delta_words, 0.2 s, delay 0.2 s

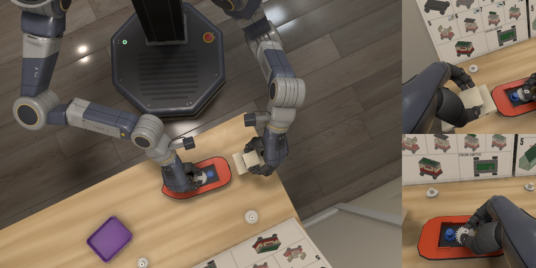R -7 1163 -20, 56 83 -1, -2 0 -100, 0, tips 15 36 124, 16 57 126, 7 44 68, -10 40 60, -21 40 54. L 135 1092 32, -45 87 -18, -38 0 93, 34, tips 15 -23 124, 24 -72 125, 6 -72 125, -10 -43 56, -22 -42 50. Camera 1212, 0 100 9, 100 0 0

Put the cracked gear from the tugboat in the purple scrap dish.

R right 1 up 3t501512496i502487495m500501495r500501497l500501497 L right 0 close 14t503469489i498516496m499516495r500500500l501500500
